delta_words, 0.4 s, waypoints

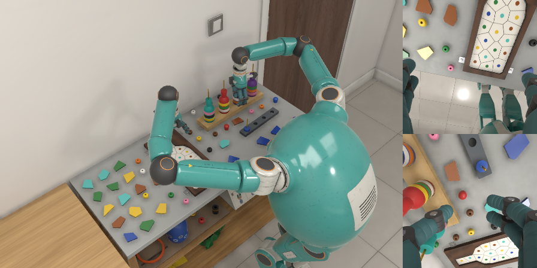R 114 1238 1425, -1 100 0, 35 0 -94, 41, tips 0 -30 146, 12 29 147, -12 28 147. L -156 1182 1121, 0 100 0, 65 0 76, 126, tips 0 75 145, 12 -74 147, -12 -74 147. Base. Camera 1434, -3 71 70, 100 4 0

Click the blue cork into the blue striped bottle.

R right 42 down 61 near 17 tipaway 0 open 1t500500500i500500500m500500500 L right 0 B500500500
